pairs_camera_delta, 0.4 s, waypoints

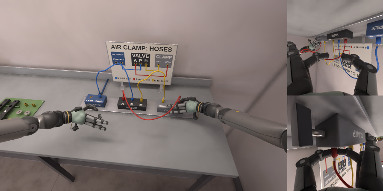R 221 43 901, -61 -15 78, -73 49 -48, 9, tips 0 -16 128, 23 87 141, 0 11 131, -23 78 145. L -243 93 771, 74 -6 67, -57 -59 57, 29, tips 0 24 129, 23 -101 131, 0 -22 130, -23 -102 129. Base. Camera 743, 0 -70 -71

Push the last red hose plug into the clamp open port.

R: position x=+0 y=+8 z=+6 rotation rx=-0.8 ry=+0.2 rz=+0.0 grip=-9 thumb thumb_x=+0 thumb_y=+20 thumb_z=-14 index index_x=+0 index_y=+1 index_z=+0 middle middle_x=+0 middle_y=-31 middle_z=-27 ring ring_x=+0 ring_y=-1 ring_z=+0 | L: position x=+1 y=-1 z=+1 rotation rx=-0.1 ry=+0.1 rz=-0.1 grip=-1 thumb thumb_x=+0 thumb_y=+0 thumb_z=-1 index index_x=+0 index_y=-1 index_z=-1 middle middle_x=+0 middle_y=+0 middle_z=+0 ring ring_x=+0 ring_y=+0 ring_z=+1 | base forward=+0 left=+0 turn_left=+0.0
